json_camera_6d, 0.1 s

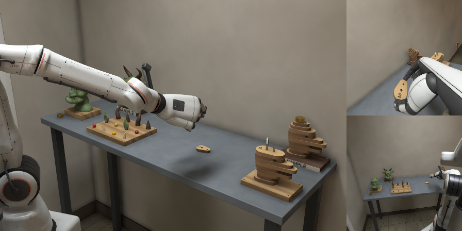R 48 -3 1351, 10 27 96, 99 4 -11, 46, tips 21 19 177, 21 110 178, 9 64 92, -15 60 81, -31 59 74. Base. Camera 1513, -1 -94 -35
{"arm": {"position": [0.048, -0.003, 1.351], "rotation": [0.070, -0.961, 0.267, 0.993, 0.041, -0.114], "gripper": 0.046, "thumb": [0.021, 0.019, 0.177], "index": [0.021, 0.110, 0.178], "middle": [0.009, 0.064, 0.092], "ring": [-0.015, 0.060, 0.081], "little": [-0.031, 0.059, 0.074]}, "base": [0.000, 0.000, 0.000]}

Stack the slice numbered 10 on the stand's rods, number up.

{"arm": {"position": [0.076, 0.006, 1.321], "rotation": [0.145, -0.943, 0.301, 0.972, 0.080, -0.220], "gripper": 0.031, "thumb": [0.021, 0.026, 0.176], "index": [0.021, 0.103, 0.177], "middle": [0.009, 0.064, 0.092], "ring": [-0.015, 0.060, 0.081], "little": [-0.030, 0.059, 0.074]}, "base": [0.000, 0.000, 0.000]}
